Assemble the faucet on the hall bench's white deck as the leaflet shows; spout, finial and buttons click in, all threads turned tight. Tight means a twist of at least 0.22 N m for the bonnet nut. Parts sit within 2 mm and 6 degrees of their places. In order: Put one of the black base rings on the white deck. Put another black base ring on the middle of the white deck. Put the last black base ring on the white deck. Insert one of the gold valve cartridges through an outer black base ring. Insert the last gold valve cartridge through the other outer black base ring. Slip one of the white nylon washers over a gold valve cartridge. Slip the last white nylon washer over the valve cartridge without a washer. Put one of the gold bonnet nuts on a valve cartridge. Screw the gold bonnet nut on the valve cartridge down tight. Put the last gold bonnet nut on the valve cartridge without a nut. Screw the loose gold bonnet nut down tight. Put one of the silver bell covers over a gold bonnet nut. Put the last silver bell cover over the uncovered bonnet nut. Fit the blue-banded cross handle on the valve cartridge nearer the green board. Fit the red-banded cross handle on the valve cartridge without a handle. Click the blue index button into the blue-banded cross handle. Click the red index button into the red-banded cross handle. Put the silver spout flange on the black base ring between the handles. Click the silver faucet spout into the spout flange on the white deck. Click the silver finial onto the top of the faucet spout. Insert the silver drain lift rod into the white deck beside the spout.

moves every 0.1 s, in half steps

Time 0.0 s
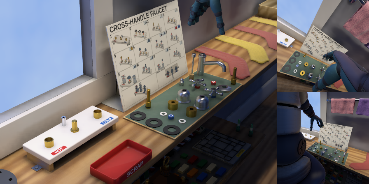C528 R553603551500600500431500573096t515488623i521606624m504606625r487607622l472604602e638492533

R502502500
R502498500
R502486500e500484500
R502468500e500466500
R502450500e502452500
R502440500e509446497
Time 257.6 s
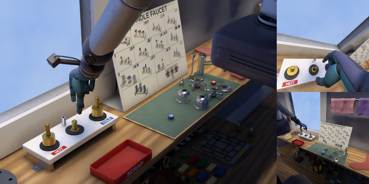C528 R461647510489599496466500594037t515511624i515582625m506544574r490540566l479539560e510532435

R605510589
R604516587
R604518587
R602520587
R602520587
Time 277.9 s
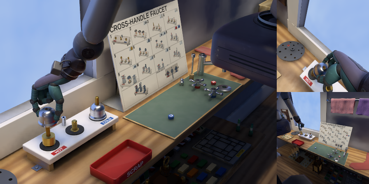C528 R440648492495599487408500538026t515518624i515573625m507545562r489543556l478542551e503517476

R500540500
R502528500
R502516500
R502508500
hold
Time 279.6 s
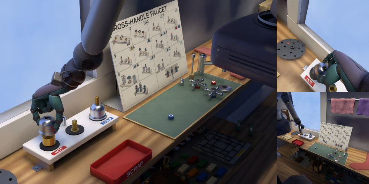C528 R440654492495599487408500538026t515518624i515573625m507545562r489543556l478542551e501523476

R500506498
R500510498502500500500
R502510500
R502512500
R502512500
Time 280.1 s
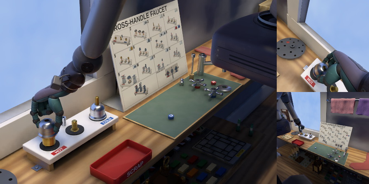C528 R440656492495599488408500538026t515518624i515573625m507545562r489543556l478542551e501525475

R502514500
R502514500
R502514500
R502514500
R502514500
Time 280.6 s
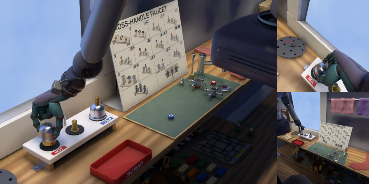C528 R440659491495599488408500538026t515518624i515573625m507545562r489543556l478542551e500528475

R502514500
R502514500
R502514500
R502514500
R502512500
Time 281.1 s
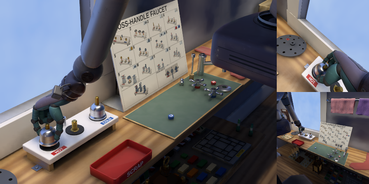C528 R439662491495599488408500538026t515518624i515573625m507545562r489543556l478542551e499531475

R502512500
R502514500
R502514500
R502512500
hold
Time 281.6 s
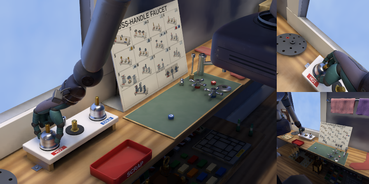C528 R439665492495599488408500538026t515518624i515573625m507545562r489543556l478542551e499533475

hold
R502500500
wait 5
Rt501512498i502489498
Rt500504500i500496500
Rt500499500i500501500
Rt500497500i500503500
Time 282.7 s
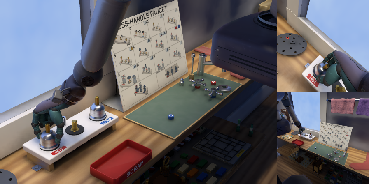C528 R439665492495599488408500538028t515516624i515575626m507545562r489543556l478542551e499533475

Rt500495500i500505500
Rt500493500i500508500m500499505r500498504l501498503
Rt500496500i500506500r500499503l501497504
Rm500499511r500498506l500499503
Rr500499503l501498503
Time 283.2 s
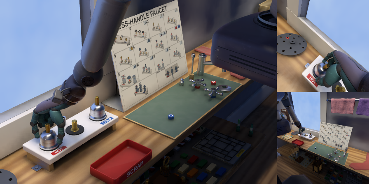C528 R439665492495599488408500538037t515511624i515583626m507543570r490541561l478540555e499533475

R502498500m500500507r500500502l501498503
R502494500m499501508r500500502
R502486500l501500502
R502476500m500501500r500500502
R504460503m500500496r500500502
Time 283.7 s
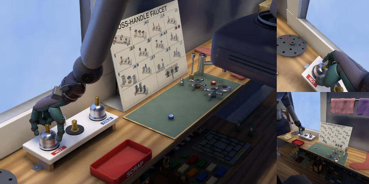C528 R439662492495599488408500538038t515511624i515583626m506544578r490541564l479538558e499531475

R509444506500502500500r500500502l500500501
R524436516500506500500m500499498
R540438527500512500500r500499501l500501501
R564448544502516500500r500499501
R580460557502518498500
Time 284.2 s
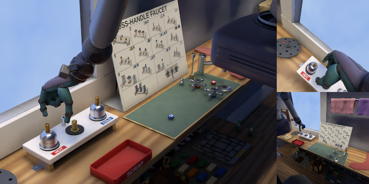C528 R447649497494599489411499545037t515511624i515583626m506543575r490540566l479539559e503518475

R597478568502520498500
R602490575502522498500
R605500577502522498500e506486527
R605506577502520498500e503496533
R608512576502520498500
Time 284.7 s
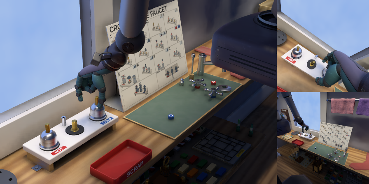C528 R470647514493599492419499559037t515511624i515583626m506543575r490540566l479539559e505513480

R606518575502520498500
R606520575502520498500
R605520577503520496500
R606520575503520496500e499524561
R606520575502520498500e500528563
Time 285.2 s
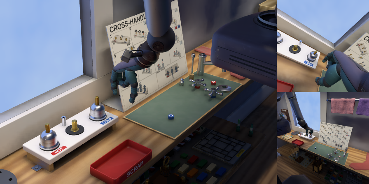C528 R493651530494600495429500571037t515511624i515583626m506543575r490540566l479539559e505516493

R606522575502522498500e502534567
R606522575500522498500e507534572
R604522575500520498500
R606520575502520498500
R606520575502520498500
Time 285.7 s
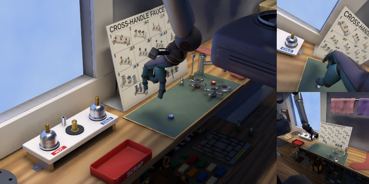C528 R516656547495600497441499581037t515511624i515583626m506543575r490540566l479539559e507524509

R606520575503520496500
R604520575503520496500e530536578
R604520575500522498500e535538576
R604520575500522498500
R606522575500520498500
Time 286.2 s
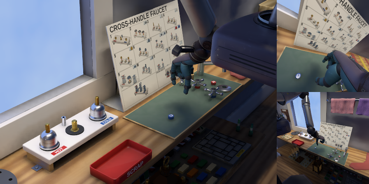C528 R537659562496600498454500589037t515511624i515583626m506543575r490540566l479539559e514532527

R606522575503520496500
R604520575503520496500
R600520572503520496500e553530561
R595520568502520498500e550526554
R584520558500522498500e544526543
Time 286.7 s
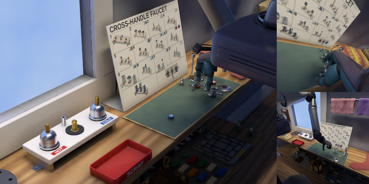C528 R562664580498600500470500595037t515511624i515583626m506543575r490540566l479539559e527540543

R569518549500520498500e537522534
R551520536501518496500e525520522
R535520524503514496500e518520515
R520518513e513516510
R509514506e505510505
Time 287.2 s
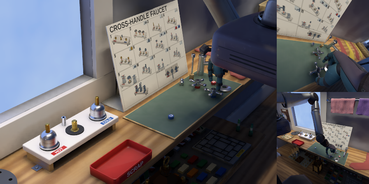C528 R571668586500600500480500598037t515511624i515583626m506543575r490540566l479539559e533544548

R502508502e504506503
Re500502500
hold
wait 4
R499502496
hold
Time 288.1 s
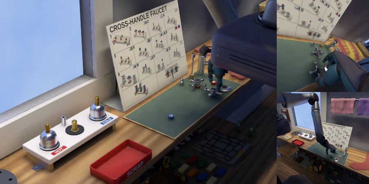C528 R571669587500600501480499598037t515511624i515583626m506543575r490540566l479539559e533545549

hold
hold
hold
R502510500t500512500i500489500
R502520502
R502528500498502502500t500507500i500493500
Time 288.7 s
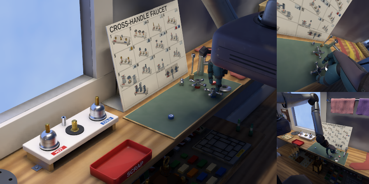C528 R571670587500600501480500598025t515519625i515575626m506543575r490540566l479539559e533546549

R502530500t500504499i500495499m500500499
R502526500t500502500i500497500m500501500
R502518498t500502499i500494499m500500499e496518497
Rt500501500i500499500m500500501
R500504500t500504499i500495499m500500499
